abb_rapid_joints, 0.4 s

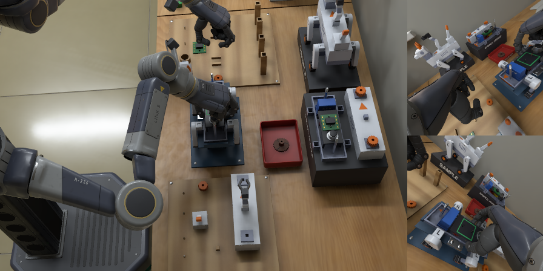R joints 8 72 -77 89 35 -92 71, 521 39 116, 0 0 -100, 100 2 0, 43, tips 15 15 125, 23 73 125, 6 74 125, -10 41 59, -22 41 54. L joints 66 70 -76 96 75 -66 14, 528 246 127, -6 -22 -97, -97 26 0, 11, tips 17 -28 106, 18 -65 108, 6 -43 74, -10 -40 66, -21 -39 59. Torso joints 517. Base. Camera 544 -688 1181, -4 53 -85, 100 -3 -7
T_ROB_R: MoveAbsJ [7.7,72.0,-76.5,89.3,35.2,-92.0,71.5], vmax, fine, tool0;
T_ROB_R: g_MoveTo 43.4;
T_ROB_R: Set_thumb [14.6,15.0,124.7];
T_ROB_R: Set_index [23.3,73.3,125.2];
T_ROB_R: Set_middle [6.2,73.6,125.2];
T_ROB_R: Set_ring [-9.8,41.5,58.8];
T_ROB_R: Set_little [-21.7,41.1,53.7];
T_ROB_L: MoveAbsJ [65.5,69.7,-75.8,95.9,74.8,-66.4,14.3], vmax, fine, tool0;
T_ROB_L: g_MoveTo 10.9;
T_ROB_L: Set_thumb [17.1,-28.4,106.4];
T_ROB_L: Set_index [17.6,-65.5,107.7];
T_ROB_L: Set_middle [6.0,-43.1,74.2];
T_ROB_L: Set_ring [-9.7,-39.9,66.1];
T_ROB_L: Set_little [-21.4,-39.2,59.3];
Set_torso [517.5];
Set_base [0.0,0.0,0.0];

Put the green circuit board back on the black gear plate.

T_ROB_R: MoveAbsJ [7.7,71.8,-76.6,89.4,35.1,-91.9,71.5], vmax, fine, tool0;
T_ROB_R: g_MoveTo 45.7;
T_ROB_R: Set_thumb [14.8,13.4,124.6];
T_ROB_R: Set_index [23.4,75.1,125.4];
T_ROB_R: Set_middle [6.2,75.1,125.2];
T_ROB_R: Set_ring [-9.9,41.3,59.4];
T_ROB_R: Set_little [-21.3,41.1,53.8];
T_ROB_L: MoveAbsJ [73.5,66.6,-79.8,100.1,67.3,-64.7,14.9], vmax, fine, tool0;
T_ROB_L: g_MoveTo 15.1;
T_ROB_L: Set_thumb [17.1,-25.4,106.4];
T_ROB_L: Set_index [16.6,-68.5,107.7];
T_ROB_L: Set_middle [5.7,-43.3,74.2];
T_ROB_L: Set_ring [-9.7,-40.0,66.1];
T_ROB_L: Set_little [-21.2,-39.1,59.5];
Set_torso [518.3];
